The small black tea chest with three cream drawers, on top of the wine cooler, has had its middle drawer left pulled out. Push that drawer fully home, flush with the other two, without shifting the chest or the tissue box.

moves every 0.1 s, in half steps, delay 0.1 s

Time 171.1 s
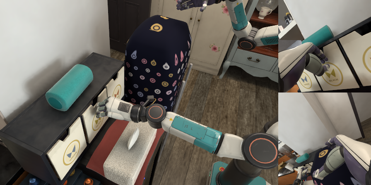C543 R564574471441529425422503563093t515490622i521603619m504605623r487605619l472601598e665624497 L475645377436570531573568496010t515465622i520440622m504440623r488439620l472437608e594621322

L498500502i501500500
L496500502i501501500
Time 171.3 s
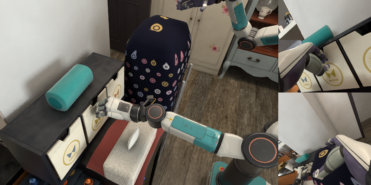C543 R564574471441529425422503563093t515490622i521603619m504605623r487605619l472601598e665624497 L475645378436570531573568496010t515465622i521440622m504440623r488439620l472437608e594621322

Li500502499
L498498502i500503499
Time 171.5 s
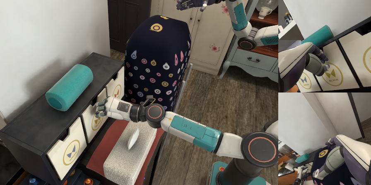C543 R564574471441529425422503563093t515490622i521603619m504605623r487605619l472601598e665624497 L474645378436570531573568496009t515465622i521441622m504440623r488439620l472437608e594621322

L498498502i500501500
Li500498501
